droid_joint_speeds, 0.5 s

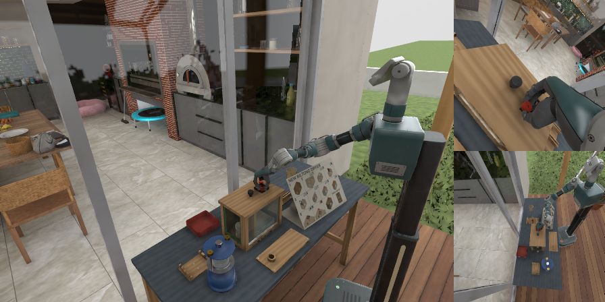R joints 55 9 -69 88 20 -87 68, 579 100 1025, 0 0 -100, 100 -2 0, 15, tips 13 29 124, 23 59 125, 6 59 125, -10 43 56, -22 41 51. Torso joints 858. Base. Camera 178 1203 1803, 43 -79 -43, -89 -46 -5

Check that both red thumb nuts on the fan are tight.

[0.00, 0.00, 0.00, 0.00, 0.00, 0.00, 0.00, 0.81, -0.021, -0.045, 0.015, 0.004, 0.024, 0.008, 0.001, 0.024, 0.010, 0.000, 0.000, 0.000, 0.000, 0.000, 0.000, 0.000, 0.000, 0.000, 0.000]
